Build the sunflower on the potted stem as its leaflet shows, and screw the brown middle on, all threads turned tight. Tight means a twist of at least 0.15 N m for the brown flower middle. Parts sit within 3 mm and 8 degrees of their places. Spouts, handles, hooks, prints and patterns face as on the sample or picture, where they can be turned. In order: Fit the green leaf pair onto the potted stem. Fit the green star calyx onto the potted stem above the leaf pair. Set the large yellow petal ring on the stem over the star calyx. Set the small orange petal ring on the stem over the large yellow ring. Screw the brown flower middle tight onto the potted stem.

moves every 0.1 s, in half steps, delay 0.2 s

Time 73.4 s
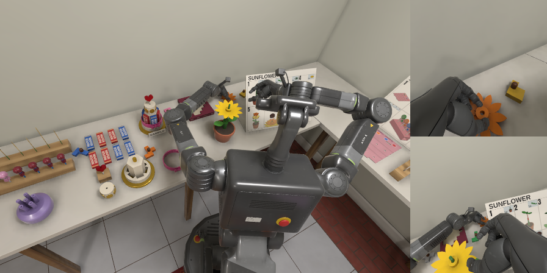C550 R564650436430571512519502598024t515520625i515574625m506544574r490540566l479539559e669630395 L554717514565576508513500401011t515474625i515438626m507456573r490460565l479461558e483681415

Lt501487497m500500497r500500497l501499498
Lm500500497r500500497l500500498
hold
Lt501491498i501509498m500500497r500500497l500500498
L498492492t500495499i500505499m500500497r500499498l500499498
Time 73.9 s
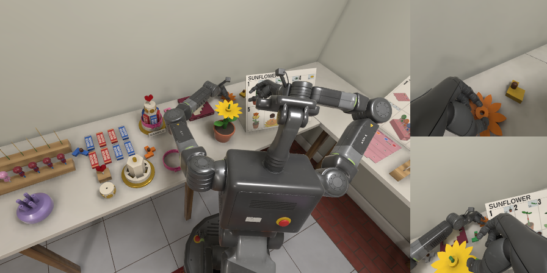C550 R564650436430571512519502598024t515520625i515574625m506544574r490540566l479539559e669630395 L554717514565576508513500401011t515473624i516438625m507456568r490460560l479461555e483681415

L498480492m500499498r499498499l500499499
L496456488m500500501r499499501l500499501
L491434477t501494499
L482418462500502500500l500500501
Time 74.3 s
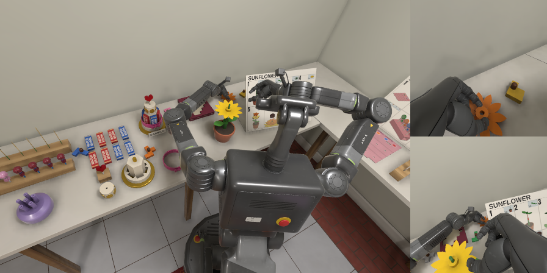C550 R564650436430571512519502598024t515520625i515574625m506544574r490540566l479539559e669630395 L554715514565576508513500401012t515473624i515437626m507456565r490459558l479460553e482679415

L470414447500504500500e474468493
L464412438e465466487
L461414435500504500500e465468484
L462414433501506498500t501493498i501507498r500500501e468472484
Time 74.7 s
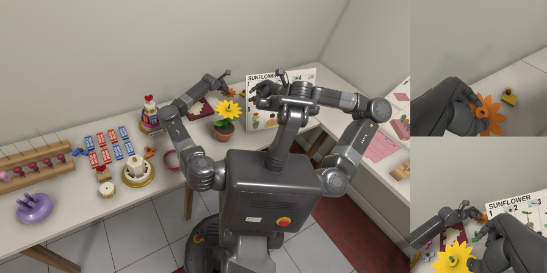C550 R564650436430571512519502598024t515520625i515574625m506544574r490540566l479539559e669630395 L550699507565576508512500401011t515473625i515437626m507456567r490459559l478459554e472672411

L464416434t501492498
L465416430500504500500t501491498i501508498m500500499r500499499l501500499
L467418426500506500500i501509498r500499498
L472422422498506499500t501490498m500499498r500499498l500499498
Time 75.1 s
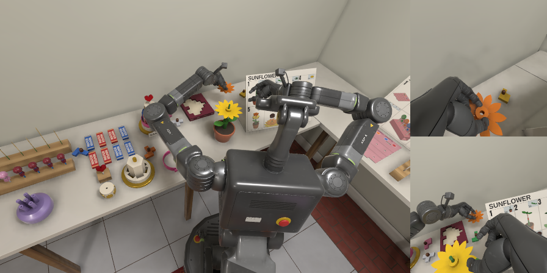C550 R564650436430571512519502598024t515520625i515574625m506544574r490540566l479539559e669630394 L543682495566575507509501400011t515473624i515437626m507456567r490459560l478459554e461665405

L476428415498506499500r500499498
L483436408497506501500t501491498m500499498
L490444401500506500500i502510497e477478476
L499454395500506500500
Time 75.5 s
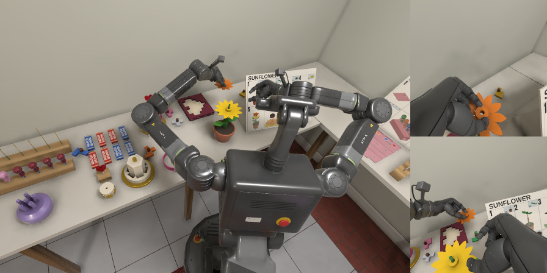C550 R564650436430571512518502598024t515520625i515574625m506544574r490540566l479539559e669631394 L538667480566575504506501400011t515473624i515437626m507455565r490457557l478459552e452660397

L506464392500506500500
L511470391498506499500
L514474390498506499500
L515480393500506500500
